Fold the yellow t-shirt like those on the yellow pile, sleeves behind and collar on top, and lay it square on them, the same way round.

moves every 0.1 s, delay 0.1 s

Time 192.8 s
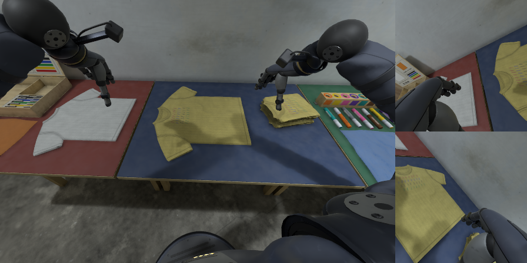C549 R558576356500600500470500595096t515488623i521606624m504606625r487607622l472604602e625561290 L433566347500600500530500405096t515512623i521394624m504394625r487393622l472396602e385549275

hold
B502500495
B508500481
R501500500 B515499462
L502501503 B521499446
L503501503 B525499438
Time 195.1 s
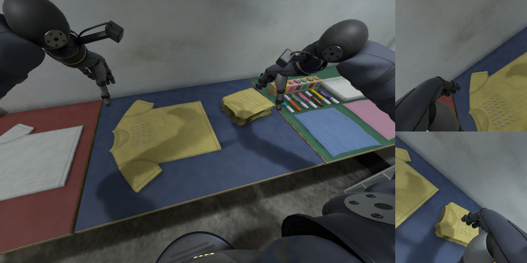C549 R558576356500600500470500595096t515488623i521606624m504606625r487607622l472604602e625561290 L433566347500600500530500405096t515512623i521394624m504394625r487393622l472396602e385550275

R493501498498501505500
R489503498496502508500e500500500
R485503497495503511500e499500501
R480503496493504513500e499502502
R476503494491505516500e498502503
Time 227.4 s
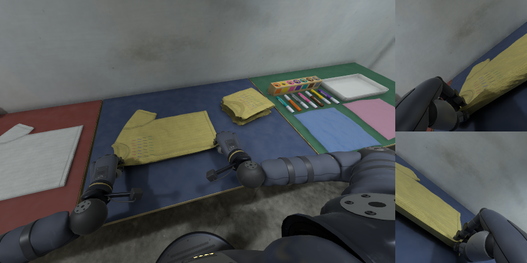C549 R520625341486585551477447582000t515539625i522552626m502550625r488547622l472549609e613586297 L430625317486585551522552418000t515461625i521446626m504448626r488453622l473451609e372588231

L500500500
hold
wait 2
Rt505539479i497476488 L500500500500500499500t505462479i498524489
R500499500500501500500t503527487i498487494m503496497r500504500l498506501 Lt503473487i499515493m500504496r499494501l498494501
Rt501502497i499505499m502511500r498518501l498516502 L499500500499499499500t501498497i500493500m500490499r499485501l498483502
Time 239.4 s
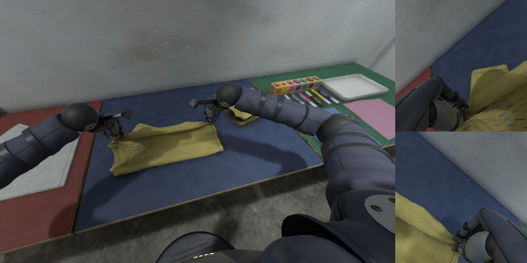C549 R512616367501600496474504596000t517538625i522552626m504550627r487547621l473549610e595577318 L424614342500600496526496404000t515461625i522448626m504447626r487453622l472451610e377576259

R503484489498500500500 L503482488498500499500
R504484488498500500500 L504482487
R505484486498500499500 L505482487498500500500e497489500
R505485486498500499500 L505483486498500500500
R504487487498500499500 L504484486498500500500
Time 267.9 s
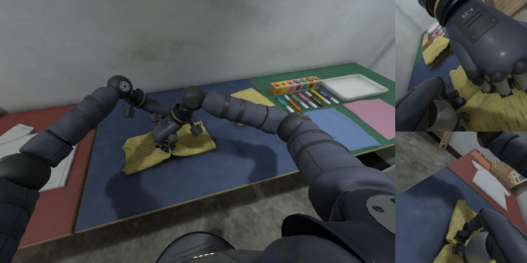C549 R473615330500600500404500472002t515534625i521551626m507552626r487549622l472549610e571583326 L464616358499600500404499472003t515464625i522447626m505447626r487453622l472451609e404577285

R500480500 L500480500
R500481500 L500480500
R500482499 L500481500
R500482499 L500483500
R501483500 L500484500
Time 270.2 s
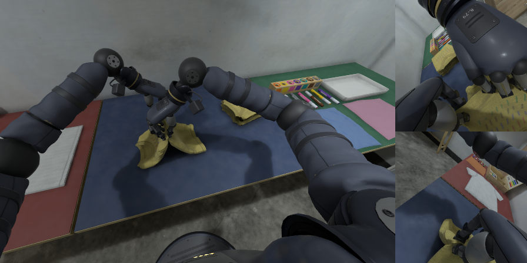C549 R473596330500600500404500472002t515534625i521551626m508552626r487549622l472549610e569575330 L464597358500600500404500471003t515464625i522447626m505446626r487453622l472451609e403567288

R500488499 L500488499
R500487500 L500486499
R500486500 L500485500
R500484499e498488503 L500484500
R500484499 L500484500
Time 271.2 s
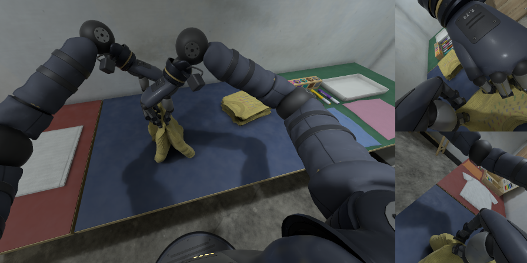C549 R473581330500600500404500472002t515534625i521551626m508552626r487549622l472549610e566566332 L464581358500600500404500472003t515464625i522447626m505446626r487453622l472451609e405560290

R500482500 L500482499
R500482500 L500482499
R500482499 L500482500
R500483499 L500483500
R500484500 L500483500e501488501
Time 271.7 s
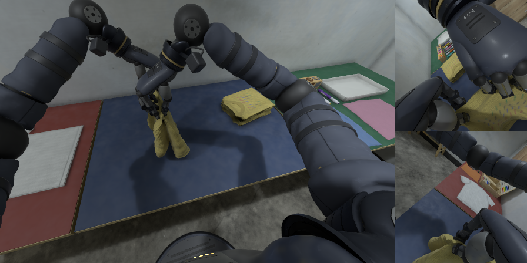C549 R473571329500600500404500472002t515534625i521551626m508552626r487549622l472549610e564561333 L464571358500600500404500472003t515464625i522447626m505446626r487453622l472451609e406554291

R500485500e498493501 L500485500e501488500
R500485499e498491501 L500485500
R500487499 L500487499
R500487500 L500487500
R500489500 L500489500500500499500
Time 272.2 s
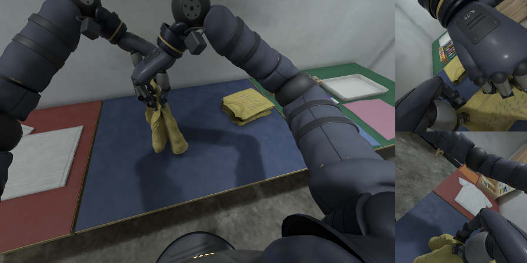C549 R473564329500600500404500472002t515534625i521551626m508552626r487549622l472549610e562556334 L464564358500600500404500472003t515464625i522447626m505446626r487453622l472451609e407549292

R500491500 L500490500
R500495500
hold
hold
L500500500
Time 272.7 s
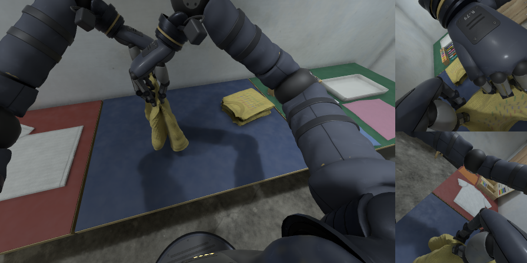C549 R473561329500600500404500472002t515534625i521551626m508552626r487549622l472549610e561554334 L464560358501600500404501472003t515464625i522447626m505446626r487453622l472451609e408547292

hold
hold
hold
hold
hold
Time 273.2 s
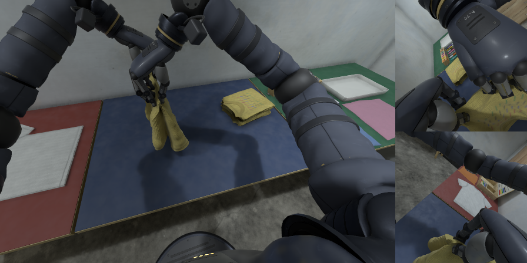C549 R473561330500600500404500472002t515534625i521551626m508552626r487549622l472549610e561554334 L464560358501600500404501472003t515464625i522447626m505446626r487453622l472451609e408547292

hold
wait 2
B500500496
B501500489
B501500481
B501500474
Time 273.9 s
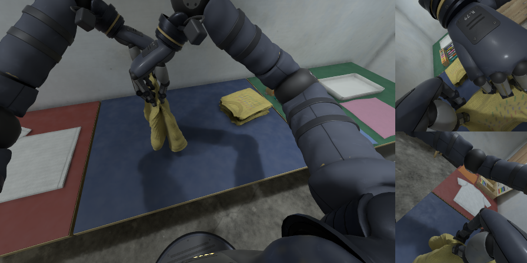C549 R473561330500600500404500472002t515534625i521551626m508552626r487549622l472549610e561554335 L464560358501600500404501472003t515464625i522447626m505446626r487453622l472451609e408547291

L502500500 B502500467
R501499499 B502500461
B503500455
B503500449
R501500500 L501499500 B503500443
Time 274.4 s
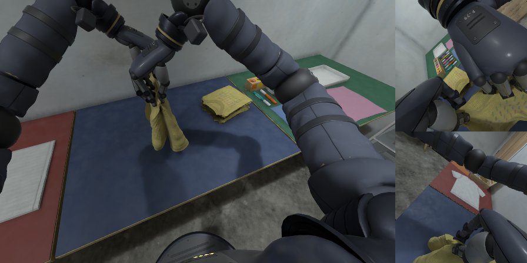C549 R473560329500600500404500472002t515534625i522551626m508552626r487549622l472549610e559554335 L465560358501600500404501472003t515464625i522447626m505446626r487453622l472451609e407547290

B503500438
R502499500500501500500 B504500434
R501499500 B504500430
L501500500 B504500425
R500500499 L501500500 B504500422
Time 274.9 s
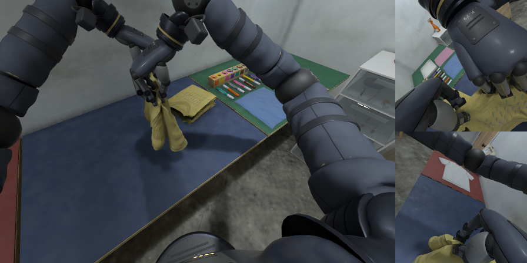C549 R473560330500600500404500473002t514534625i522551626m508552626r487549622l472549610e559554335 L465560358501600500404501472003t516464625i522446627m505447626r487453622l472451609e406547289

B505500419
B505500417
B505500415
B505500414
B505500413
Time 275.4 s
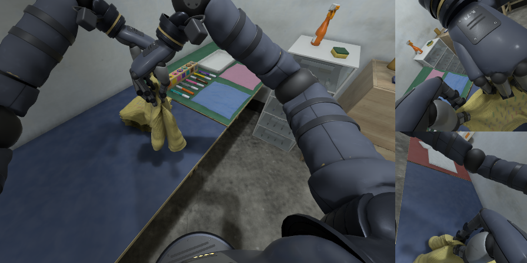C549 R473561330500600500404500473002t513534625i522551626m508552626r487549622l472549610e558554335 L465561358501600500404501472002t516464625i522446627m505447626r487453622l472451609e406547289

B505500413
B505500414
B505500416
B505500417
B505500420
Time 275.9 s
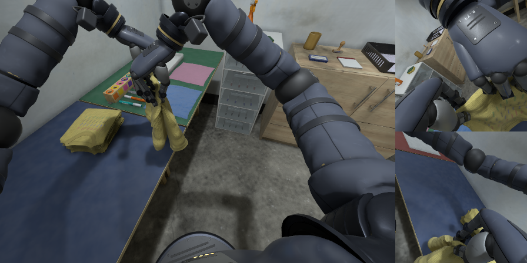C549 R473561330500600500404500473002t512534624i521551626m508552626r487549622l472549610e558554335 L465560358501600500404501472002t517464625i522446627m505447626r487453622l472451609e406547289

B504500423
B504500427
B504500431
B504500435
B504500440
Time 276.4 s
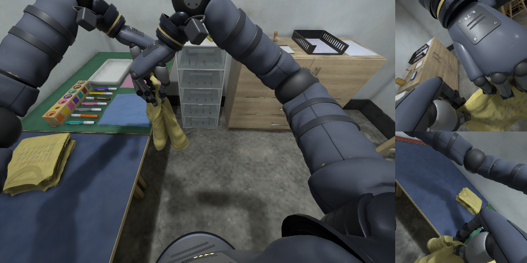C549 R473561330500600500404500473002t511535624i521550626m508553626r487549622l472549610e559554335 L465560358501600500404501472002t517464625i522446627m505447626r487453622l472451609e407547290

B504500446
B503500452
L499500499 B502500458
B502500465
L499499499 B502500472
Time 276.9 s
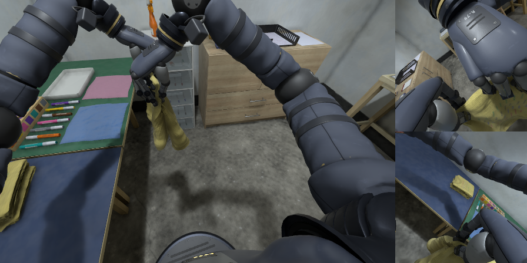C549 R473561330500600500404500473002t511535624i521550626m508553626r487550622l472549610e560554335 L465561358501600500404500472002t518463625i522446627m505447626r487453622l472451609e407547291

B502500478
R498500500 L498500500 B501500485
L498500499 B500500492
B502500498
B510500500
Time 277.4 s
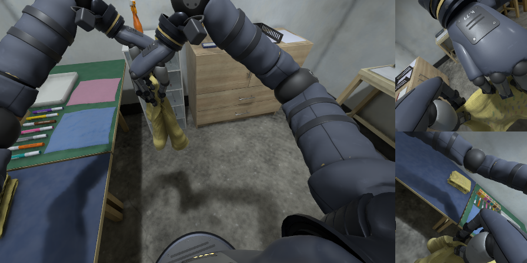C549 R472561330500600500404500473002t511535624i521550626m508553626r486550622l472549610e561554334 L464560358501600500404500472002t518463625i522446627m505447626r487453622l472451609e408547292

R499500500 B521500501
B532500499
B542500498
B550500497
B556500497
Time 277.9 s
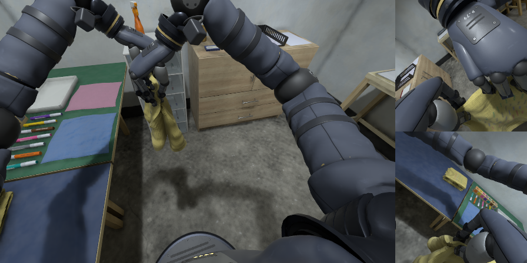C549 R472560329500600500404500473002t511535624i521550626m508553626r486550622l472549610e562554332 L464560358501600500404501471002t518463625i522446627m505447626r487453622l472451609e408547289

L500500501 B562500498
B566500498
B567500499
B567500499
R501499499500499500500 B565500499
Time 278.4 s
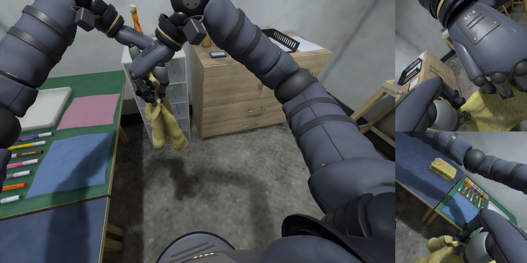C549 R472561329500600500404500473002t511535624i521550626m508553626r486550622l472549610e562554330 L464561358501600500404501472002t518463625i522446627m505447626r487453622l472451609e409547288

B561500499
B555500499
B548500500
B540500500
B530500500
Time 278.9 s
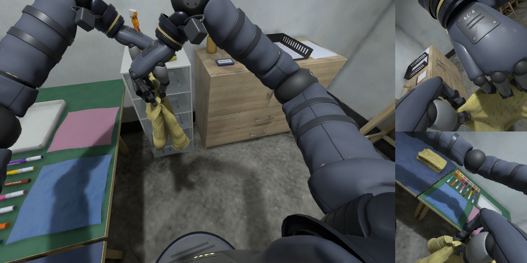C549 R473561329500600499404500472002t511535624i521550626m508553626r486550622l472549610e562554331 L464561358501600500404501472002t518463625i522446627m505447626r487453622l472451609e409547289

B519500500
B508500500
B502500504
B500500512
B501500522
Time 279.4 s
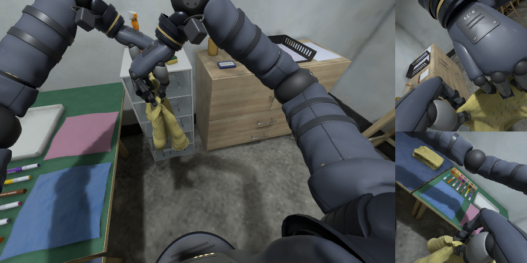C549 R473560329500600500404500472002t511535624i521550626m508553626r486550622l472549610e561554334 L464560358501600500404501472002t518463625i522446627m505447626r487453622l472451609e408547292

R498501501 B502500530
B503500536
R498500499 L498500499 B504500543
B504500550
B505500556
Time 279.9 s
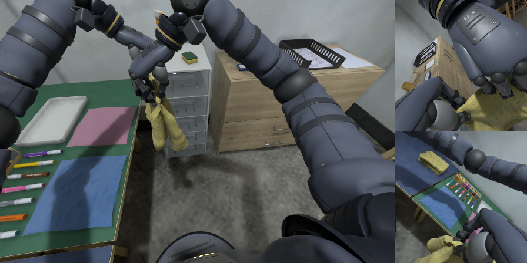C549 R472561329500600500404500472002t511535624i521550626m508553626r486550622l472549610e563554333 L464560358501600500404500472002t518463625i522446627m505447626r487453622l472451609e409547293

B505500562
B505500567
L499499500500499500500 B505500572
B506500576
L499499499 B507500579
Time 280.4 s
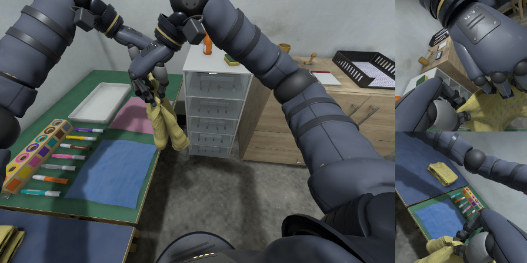C549 R472561329500600500404500472002t512535624i521550626m508553626r486550622l472549610e564554332 L464560358501600500404501471002t517463625i522446627m505447626r487453622l472451609e410547294

B507500581
B507500583
B507500585
B507500585
B506500584
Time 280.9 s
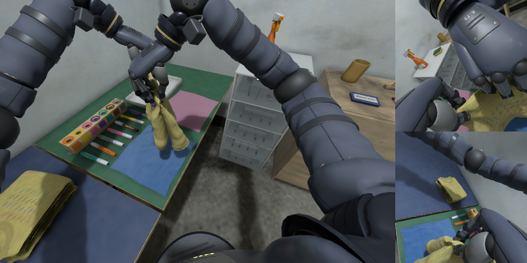C549 R472561329500600500404500472002t512534625i521550626m508553626r487550622l472549610e565554332 L464560358501600500404501471002t516464625i522446627m505446626r487453622l472451609e410547294

B506500582
R500499499 B507500580
B507500577
R500500500 B506500573
B505500568
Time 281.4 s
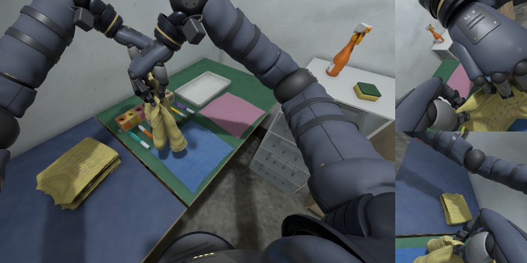C549 R472560329500600500404500472002t513534625i521551626m508553626r487550622l472549610e564554332 L464560358501600500404501471002t516464625i522446627m505446626r487453622l472451609e410547294

B505500563
B505500557
L501500500 B504500550
R501500500 B504500543
B503500536
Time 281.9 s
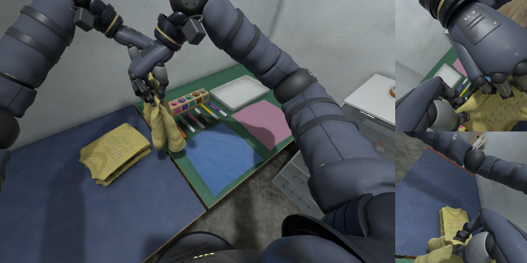C549 R472561329500600500404500472002t514535625i521551626m508553626r487549622l472549610e563554333 L464560358501600500404501471002t515463625i522446627m505446626r487453622l472451609e409547293

L502499500 B503500528
B502500520
B501500511
R502500501 L501500500
R502499500
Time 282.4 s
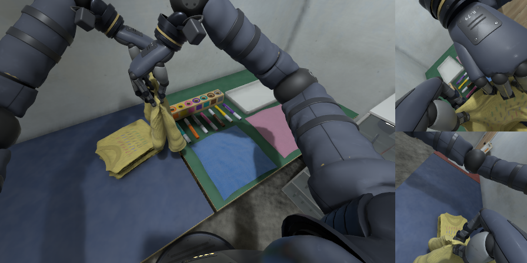C549 R472561329500600500404500472002t514535625i521551626m508553626r487549622l472549610e561554334 L464560358501600500404501471002t515463625i522446627m505446626r487453622l472451609e408547292

hold
hold
L500500500
hold
hold
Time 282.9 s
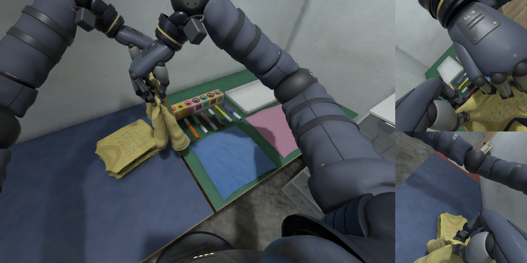C549 R473560329500600500404500472002t514535625i521551626m508553626r487549622l472549610e561554334 L464560358501600500404501471002t515463625i522446627m505446626r487453622l472451609e408547292

hold
hold
hold
hold
hold
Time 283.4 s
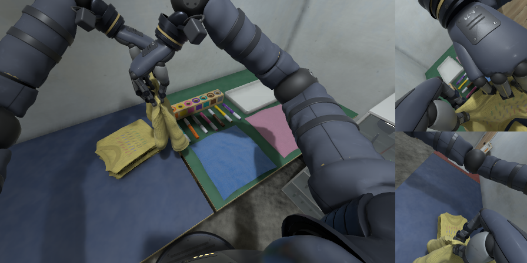C549 R473560329500600500404500472002t514535625i521551626m508553626r487549622l472549610e561554334 L464560358501600500404501471002t515463625i522446627m505446626r487453622l472451609e408547292

hold
hold
hold
hold
hold
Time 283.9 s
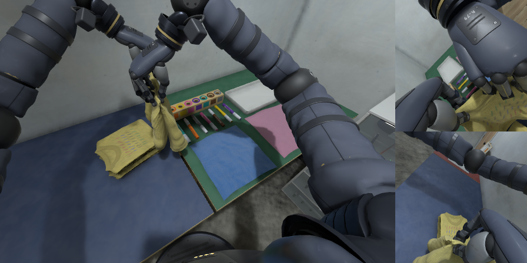C549 R472560329500600500404500472002t514535625i521551626m508553626r487549622l472549610e561554334 L464560358501600500404501471002t515463625i522446627m505446626r487453622l472451609e408547292

hold
hold
hold
hold
hold
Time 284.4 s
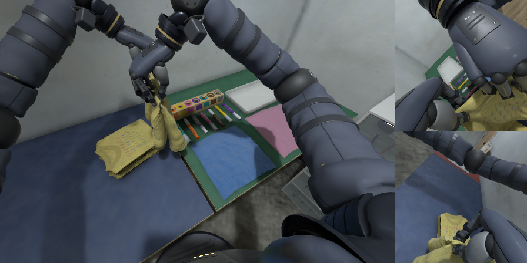C549 R472560329500600500404500472002t514535625i521551626m508553626r487549622l472549610e561554334 L464560358501600500404501471002t515463625i522446627m505446626r487453622l472451609e408547292

hold
hold
R493498497500497501500 L490498496500498501500
R485496494500495502500 L480496492500496503500
R480495492500494502500 L474496490499495503500
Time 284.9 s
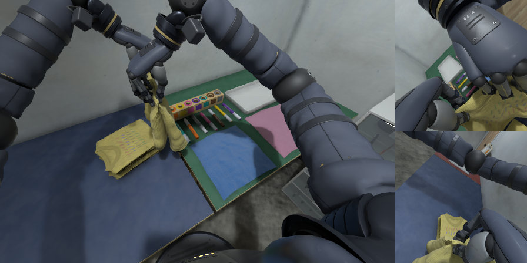C549 R470560329499600499405499469002t514535625i521551626m508553626r487549622l472549610e560554334 L461560357499600500405499469002t515463625i522446627m505446626r487453622l472451609e406547291

R480496492500494502500 L474496490499494502500
R482497492499494502500 L475496491499494502500
R483497493499494502500 L476496491499494502500
R482496493499494502500 L477496490499494502500
R481496492499494503500 L477497490499494502500
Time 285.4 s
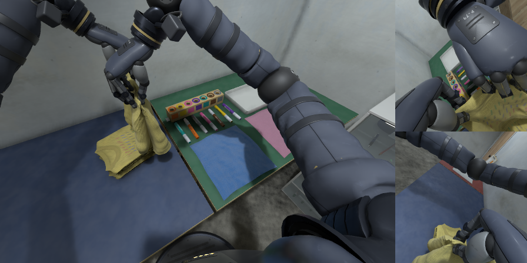C549 R460558325496600498409495459002t514535625i521551626m508553626r487549622l472549610e550554334 L448558352496600498409495459002t515464625i522446627m505446626r487453622l472451609e397547285

R482497492499494503500 L477497490499494502500
R483498492499495502500 L477497490499495503500e485496487
R483498492499495502500 L478498490498495503500e486495487
R482498491499495502500 L478498489498495502500
R483498491499495502500 L478498489499495502500
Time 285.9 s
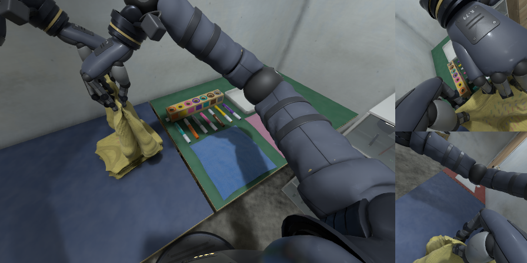C549 R451557320492600495414491450002t515535625i521552626m508553626r487549622l472549610e541553334 L436557346492600495414490450002t515464625i522446627m505446626r487453622l472451609e389546279

R483498491499496502500 L479498489499496502500
R484499491498496503500 L480499488498496502500
R484500491498496503500 L480499488498496502500
R484500490499496502500 L480500488499496503500
R483500490499497502500 L480500488499497503500
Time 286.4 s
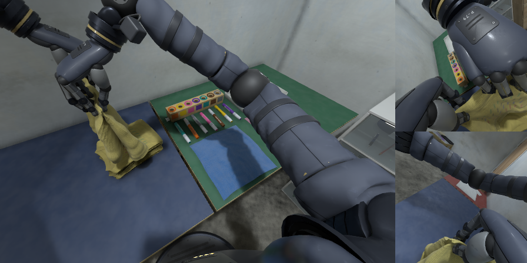C549 R441556316488599492418486444002t515535625i521552626m508553626r487549622l472549610e532554332 L424556340489599492418486444002t515464625i522446627m505446626r487453622l472451609e383546272

R483500489499497502500 L481500488498497502500
R484500489498497502500e488499496 L481500488498496502500
R485500490498496503500 L482501488498496502500
R484500490498496503500 L481500488498497502500
R484501490498497502500e490497496 L481500488498497503500
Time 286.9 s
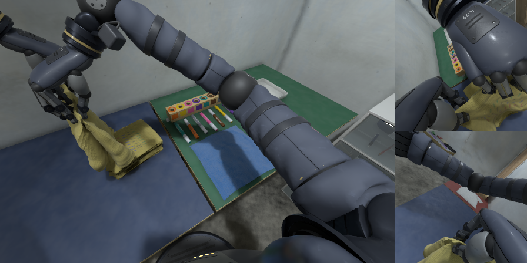C549 R432557310485598488423481439002t515535625i521552626m508553626r487549622l472549610e524554330 L414557333485598488423481439002t515464625i522446627m505446626r487453622l472451609e377547266

R484501490499497502500e492491498 L481501488498497503500
R484501490499497502500e493489497 L482501488498497502500e495500494
R484501489498497503500e493490497 L483501488498498502500e493498488
R484501490498498503500e493491497 L482502488498497502500e492497485
R485502490498498502500e492492496 L482501488498497503500
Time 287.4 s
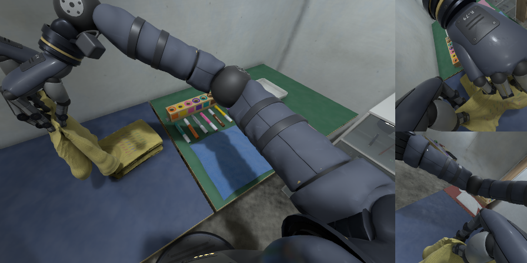C549 R424557304482597484427476436002t515535625i522552626m508553626r487549622l472549610e519550328 L404557327482597484427476436002t515464625i522446627m505446626r487453622l472451609e374546259

R485502489498498502500e492490496 L482501488498498503500
R484502490498498503500e491492495 L482502488498498502500
R484502490498498503500e491492495 L483503488498498502500
R484502489498498502500e491492494 L483502489498498503500
R485502489498498502500e491491494 L483502489498498503500
